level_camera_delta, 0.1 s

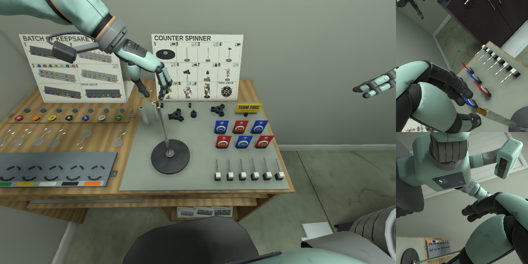R 352 201 271, -60 80 3, -60 -43 -68, 81, tips 13 -10 103, 18 89 104, 3 90 105. L -102 236 296, 0 100 0, -100 0 -2, 21, tips 12 -23 105, 20 -56 106, 5 -56 105. Base. Head -10 48. Camera 552, 1 79 61, 100 -1 0

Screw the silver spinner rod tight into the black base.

R500500500t500500500i500500500m500500500 L500500499500500500501t500500499i500499499m500500500 B500500500
